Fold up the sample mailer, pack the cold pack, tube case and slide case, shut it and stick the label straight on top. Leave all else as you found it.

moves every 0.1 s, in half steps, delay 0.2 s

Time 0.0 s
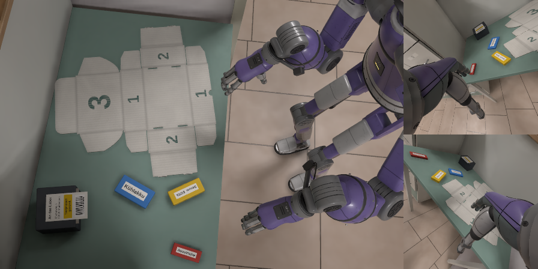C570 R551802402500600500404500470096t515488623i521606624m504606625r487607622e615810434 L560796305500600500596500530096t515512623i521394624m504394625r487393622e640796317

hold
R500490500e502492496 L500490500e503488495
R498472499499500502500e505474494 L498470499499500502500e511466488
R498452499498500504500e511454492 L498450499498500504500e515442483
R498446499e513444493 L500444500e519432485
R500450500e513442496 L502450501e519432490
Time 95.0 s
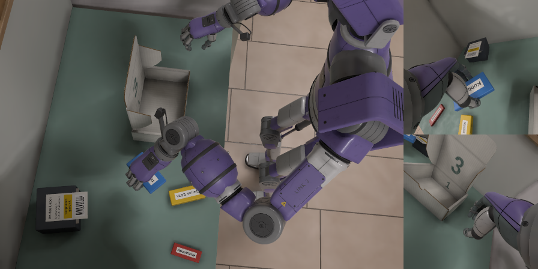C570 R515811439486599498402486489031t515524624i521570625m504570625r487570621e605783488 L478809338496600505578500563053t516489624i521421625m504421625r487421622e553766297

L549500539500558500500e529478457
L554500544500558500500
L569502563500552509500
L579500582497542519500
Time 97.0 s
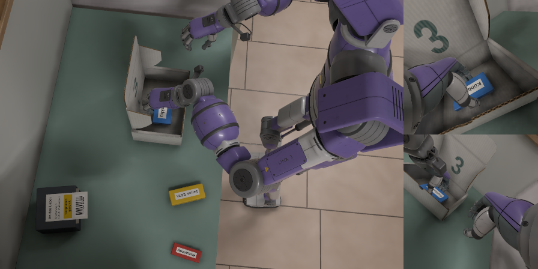C570 R515811439486599498402486489031t515524624i521570625m504570625r487570621e605783488 L489834399501600507599500490053t515489625i521421625m504421625r488421621e549780326

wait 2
Lt499491499i500504500m500503500r500501500
L501502498t500499500i500501500m500501500r500501500
L501504498t500501500i500499500m500499500r500499500
L500504500t500501500i500498500m500498500r500498500
L500500500t500501500i500498500m500497500r500497500
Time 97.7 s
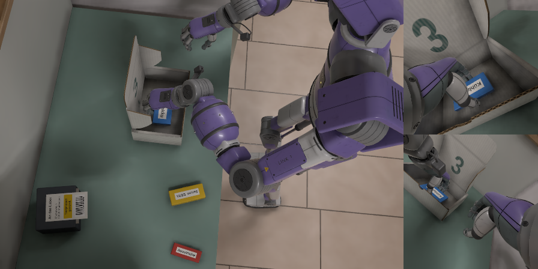C570 R515811439486599498402486489031t515524624i521570625m504570625r487570621e605783488 L489835398501600507599500490054t515490624i521420625m504420625r488421621e550780326

L500488500t500502500i500497500m500497500r500497500e493492496
L500446500t500507500i500492500m500492500r500491500e483482489
L504402497501500503500i500492500m500492500r500491500e478474482
L524386492502500513500t500504500i500494500e491480466
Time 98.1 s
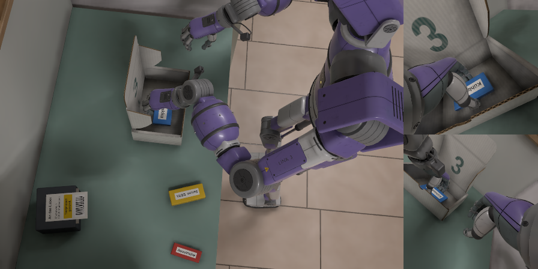C570 R515811439486599498402486489031t515524624i521570625m504570625r487570621e605783488 L489834398501600507599500490059t515492625i521418625m504418625r488418621e549780326

L546400477502500522500e510488451
L559436443501504519500
L559468409502508510500
L542490384500516504500
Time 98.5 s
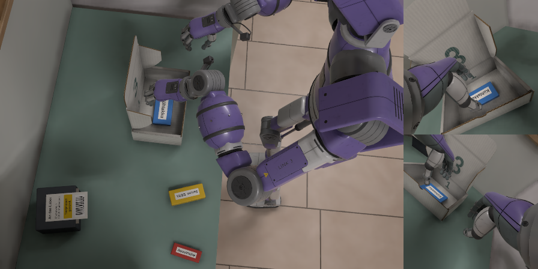C570 R515811440486599498402486489031t515524624i521570625m504570625r487570621e605783488 L494813396492599508599509490072t515497625i521410625m504410625r488409621e548776319

L522496376499526502500e560428362
L506500372498536499500e558400368
L499502380499542497500e556390387
L504502394497550494500
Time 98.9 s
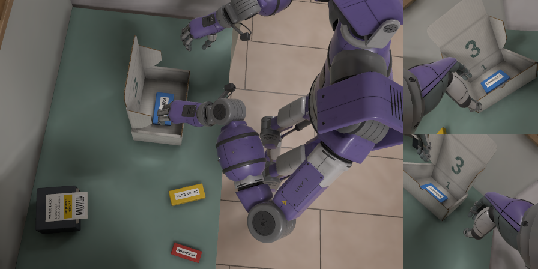C570 R515811439486599498402486489031t515524624i521570625m504570625r487570621e605783488 L502809374487599509597515479073t515497625i521410625m504410625r488409621e560767293

L511500418495554493500
L513500432494554495500
L511500440496552495500
L512502443497548494500
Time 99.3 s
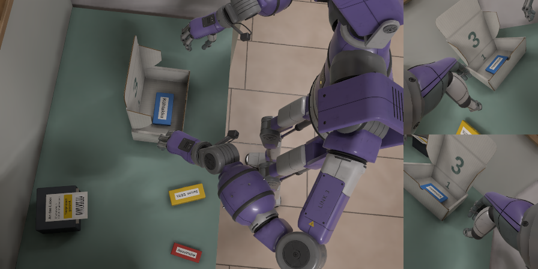C570 R515811439486599498402486489031t515524624i521570625m504570625r487570621e605783488 L504809353494599510584510446073t515497625i521410625m504410625r488409621e569746275

L513502441494550495500
L514502442494552495500
L515504440495558493500
L514520447497554494500
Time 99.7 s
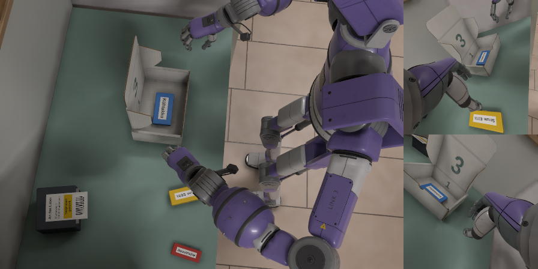C570 R515811439486599498402486489031t515524624i521570625m504570625r487570621e605783488 L507810340501600507559505420073t515497625i521410625m504410625r488409621e572737271

L510562463497538496500
L507582481496520498500e477530518
L505556491498510499500
hold
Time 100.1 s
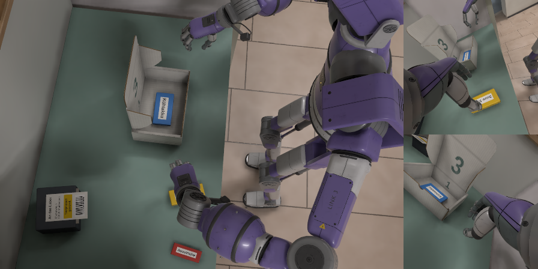C570 R515811439486599498402486489031t515524624i521570625m504570625r487570621e605783488 L510815329506600503528501404073t515497625i521410625m504410625r488409621e571739272

hold
hold
hold
L501534498498498499500
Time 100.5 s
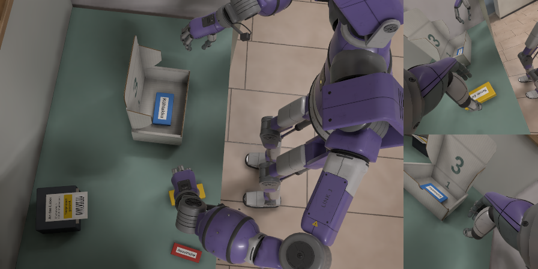C570 R515811439486599498402486489031t515524624i521570625m504570625r487570621e605783488 L511822328506600502524501403073t515497625i521410625m504410625r488409621e569741274

L502566496498496499500
L502568496
L499546497
L500524500
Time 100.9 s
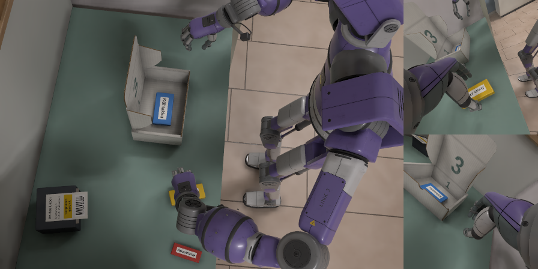C570 R515811439486599498402486489031t515524624i521570625m504570625r487570621e605783488 L511829327507600501525500403073t515497625i521410625m504410625r488409621e568745275

L500510500
hold
L500500500
hold
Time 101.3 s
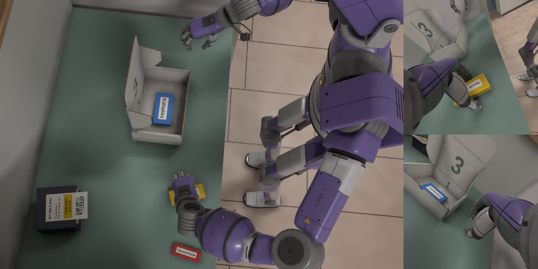C570 R515811439486599498402486489031t515524624i521570625m504570625r487570621e605783488 L511835327507600501526500403073t515497625i521410625m504410625r488409621e567748277

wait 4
Lt500495500i500506500m500506500r500506500
Lt500489500i500512500m500511500r500512500
Lt500489500i500512500m500512500r500513500
Lt500489500i500512500m500512500r500512500
Lt500490500i500505500m500505500r500505500
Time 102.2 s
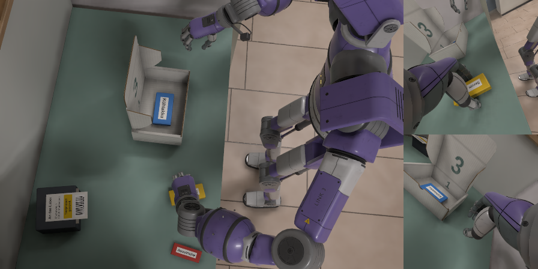C570 R515811439486599498402486489031t515524624i521570625m504570625r487570621e605783488 L511835327507600501526500403058t515491625i521418625m504417625r488417621e567748277

Lt500492500i500505500m500505500r500505500
Lt500501500i500501500m500501500r500505500
Lt500497499i500504499m500503499r500503500
Lt500490498i500507499m501503499r500501500
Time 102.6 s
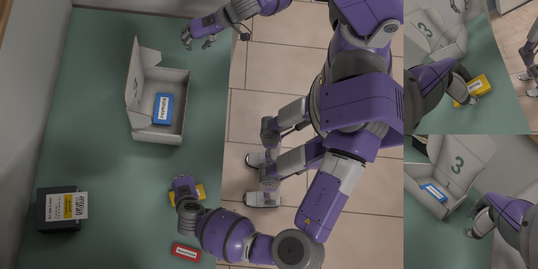C570 R515811439486599498402486489031t515524624i521570625m504570625r487570621e605783488 L511835327507600501526500403042t516483625i521425625m504425626r488426621e567748277

Lt500485497i500507499m500503499r500501500
L502494501t500487498
L502488501t500486497i500509498m500506499
L499466502502498501500t500486498
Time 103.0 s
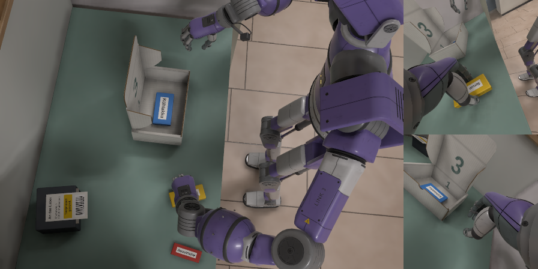C570 R515811439486599498402486489031t515524624i521570625m504570625r487570621e605783488 L511835327507600501526500403041t516482624i521427625m504426625r487427622e567748277

L497434505502494501500r500502499
L495416518502484501500i500509499r500502499
L491420534504470502500
L489428546504460505500
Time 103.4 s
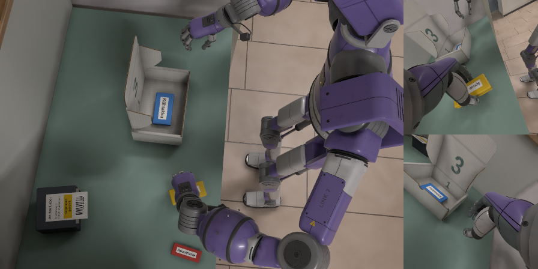C570 R515811439486599498402486489031t515524624i521570625m504570625r487570621e605783488 L510826328506600502529500404040t516483624i521427625m504427625r487427621e569744275

L488434550504458505500
L489446542505464503500
L495474522
hold
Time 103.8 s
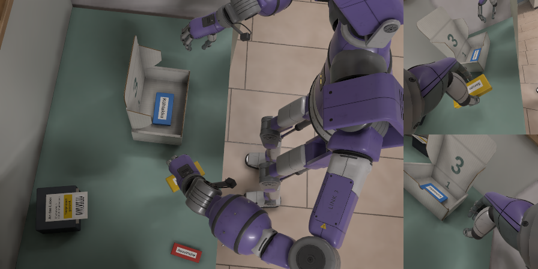C570 R515811439486599498402486489031t515524624i521570625m504570625r487570621e605783488 L508810338502600506553504416040t516483624i521428625m504428625r487427621e572737271

hold
hold
hold
L495500522501480503500
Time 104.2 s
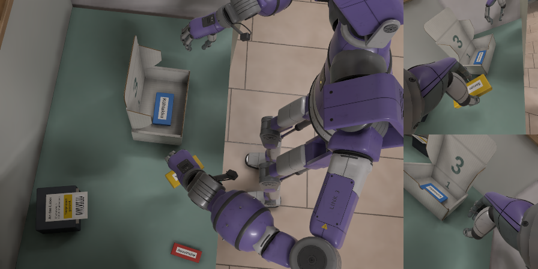C570 R515811439486599498402486489031t515524624i521570625m504570625r487570621e605783488 L507809339502600507557505418040t516483624i521428625m504428625r487427621e572736271

L489500546504460505500
L486500562506450505500e488540514
L484500566508444506500e488564523
L485500571506444505500
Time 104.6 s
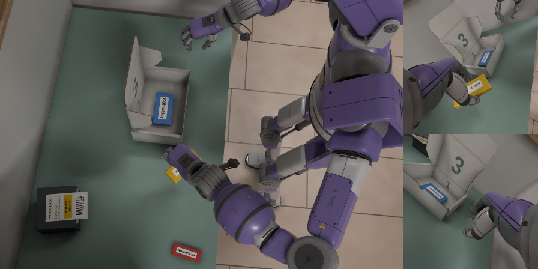C570 R515811439486599498402486489031t515524624i521570625m504570625r487570621e605783488 L506809345498600509571507430040t516483624i521428625m504428625r487427621e572738272

L486498583506444505500
L490498601503446506500
L500498617503452504500
L499498628501462503500
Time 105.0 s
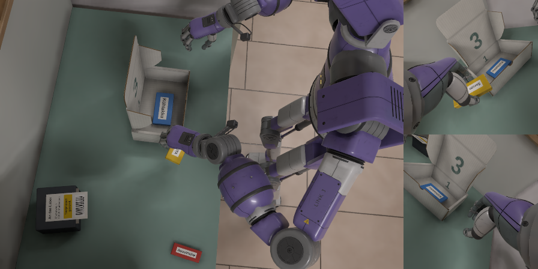C570 R515811439486599498402486489031t515524624i521570625m504570625r487570621e605783488 L503809362491599511592513464040t516483624i521428625m504428625r487427621e567753279

L485502628498474499500e438576641
L461514615497484494500e437542630
L436532593497492485500e443516614
L438562558499498481500e465508581
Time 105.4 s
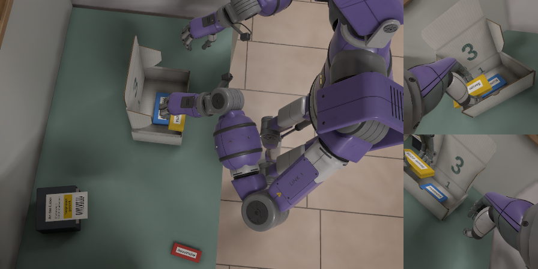C570 R515811439486599498402486489031t515524624i521570625m504570625r487570621e605783488 L500809387488599509598513487040t516483624i521428625m504428625r487427621e555774304

L461596527499500484500e493514548
L487598504498500490500e510518523
L498564499500500496500
L499528497
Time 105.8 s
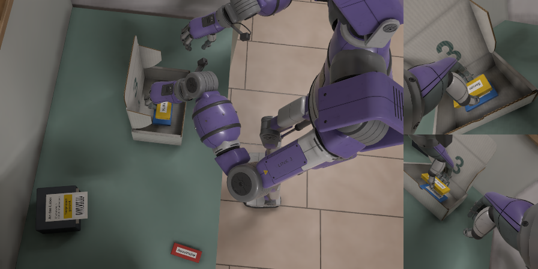C570 R515811440486599498402486489031t515524624i521570625m504570625r487570621e605783488 L490825398500600507599501490040t516483624i521428625m504428625r487427621e548777323

hold
Lt499485497m500504499r501501500
L501502498
hold
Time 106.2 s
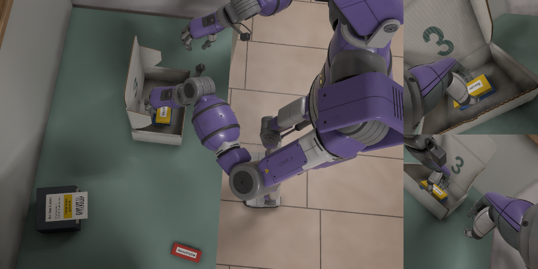C570 R515811439486599498402486489031t515524624i521570625m504570625r487570621e605783488 L490830398501600507599500490040t516483624i521428625m504428625r487427621e549779324

Lt500492499i500504499m500502499r500501500
L500502500t501500500i499500500m500501500r499500500
L500504500t501501500i500499500m500499500r499499500
Lt500502500i500498500m500498500r500498500
Lt500502500i500498500m500497500r500497500
